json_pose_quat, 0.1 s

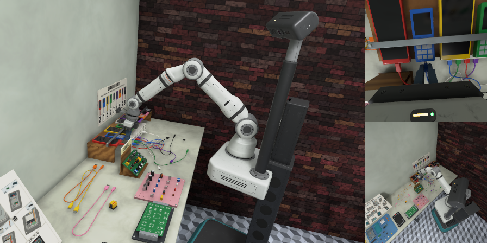R 667 205 906, 14 5 -99, 32 -95 0, 9. Base. Camera -156 1207 1549, 40 -84 -37, -87 -47 12
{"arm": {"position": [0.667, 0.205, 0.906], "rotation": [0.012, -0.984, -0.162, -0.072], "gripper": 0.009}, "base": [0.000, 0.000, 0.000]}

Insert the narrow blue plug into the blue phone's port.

{"arm": {"position": [0.679, 0.208, 0.906], "rotation": [0.016, -0.984, -0.157, -0.077], "gripper": 0.000}}
